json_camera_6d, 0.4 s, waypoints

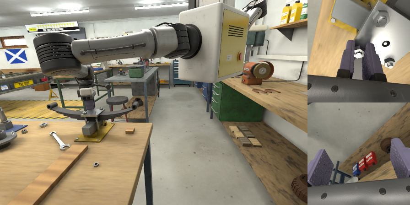R 383 -343 1180, 4 95 30, 72 -24 65, 94. L -328 21 807, 5 95 30, 18 29 -94, 16. Base. Camera 383, -4 -95 -30
{"right": {"position": [0.383, -0.343, 1.180], "rotation": [-0.692, -0.193, 0.696, 0.721, -0.237, 0.651], "gripper": 0.094}, "left": {"position": [-0.328, 0.021, 0.807], "rotation": [0.982, -0.097, 0.160, 0.182, 0.287, -0.940], "gripper": 0.016}, "base": [0.000, 0.000, 0.000]}

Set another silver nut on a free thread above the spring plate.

{"right": {"position": [0.382, -0.343, 1.180], "rotation": [-0.692, -0.194, 0.696, 0.721, -0.237, 0.651], "gripper": 0.094}, "left": {"position": [-0.328, 0.021, 0.807], "rotation": [0.743, 0.170, -0.647, -0.668, 0.246, -0.702], "gripper": 0.000}, "base": [0.000, 0.000, 0.000]}
